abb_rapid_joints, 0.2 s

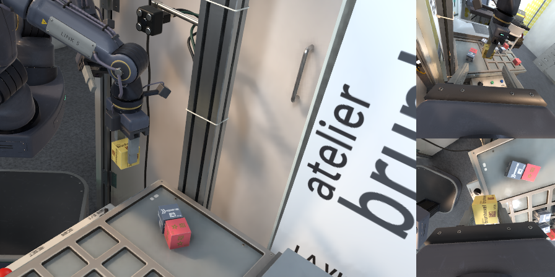R joints 29 13 3 90 -20 69 -52, 401 -455 177, 1 0 -100, 52 -86 0, 47. L joints -55 38 -2 111 -26 -22 23, 349 -278 244, 33 -88 -33, -88 -41 24, 78. Torso joints 374. Camera 422 -1277 792, 16 81 -56, 99 -11 13
T_ROB_R: MoveAbsJ [29.2,12.8,2.6,89.8,-19.8,68.7,-52.1], vmax, fine, tool0;
T_ROB_R: g_MoveTo 47.0;
T_ROB_L: MoveAbsJ [-55.5,37.5,-1.5,111.1,-25.5,-22.3,23.4], vmax, fine, tool0;
T_ROB_L: g_MoveTo 78.0;
Set_torso [373.8];

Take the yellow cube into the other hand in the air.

T_ROB_R: MoveAbsJ [25.8,8.9,3.5,90.9,-19.9,72.9,-44.4], vmax, fine, tool0;
T_ROB_R: g_MoveTo 44.5;
T_ROB_L: MoveAbsJ [-57.6,41.8,-4.6,110.6,-23.9,-33.6,17.4], vmax, fine, tool0;
